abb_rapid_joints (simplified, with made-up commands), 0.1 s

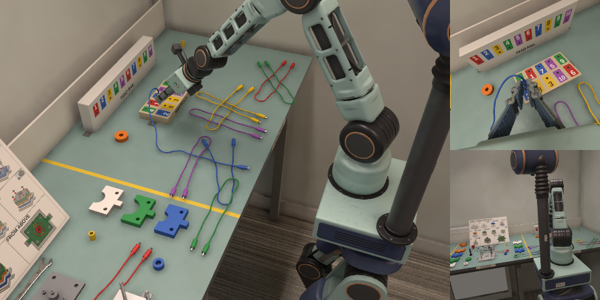R joints 15 29 3 113 22 -4 -23, 650 -148 1022, 65 -16 -74, -23 -97 1, 10. Torso joints 406. Base. Camera 25 926 1928, 27 -68 -68, -93 -36 0
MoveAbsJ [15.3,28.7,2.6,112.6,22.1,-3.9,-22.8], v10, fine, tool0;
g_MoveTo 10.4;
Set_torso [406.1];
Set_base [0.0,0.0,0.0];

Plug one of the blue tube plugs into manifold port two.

MoveAbsJ [17.8,30.4,5.5,113.4,21.1,-6.8,-22.6], v150, fine, tool0;
g_MoveTo 0.0;
